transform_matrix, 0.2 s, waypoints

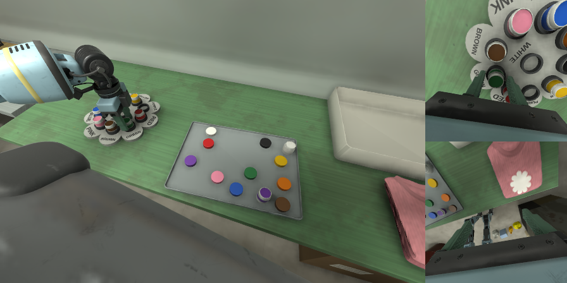R 394 -303 1083, 0 0 -100, 0 -100 0, 110. L 436 485 891, 0 1 -100, 89 46 0, 47. Base. Head 25 52. Camera 177 32 1317, 56 26 -78, 42 -91 0
right matrix: 1.000 0.000 0.000 0.394 0.000 -1.000 0.000 -0.303 0.000 0.000 -1.000 1.083; gripper: 0.110
left matrix: -0.459 0.888 -0.005 0.436 0.888 0.459 0.007 0.485 0.008 -0.001 -1.000 0.891; gripper: 0.047
base: 0.000 0.000 0.000
head: 0.435 0.902

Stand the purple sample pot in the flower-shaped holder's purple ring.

left matrix: -0.459 0.888 -0.003 0.436 0.888 0.459 0.006 0.482 0.007 0.000 -1.000 0.907
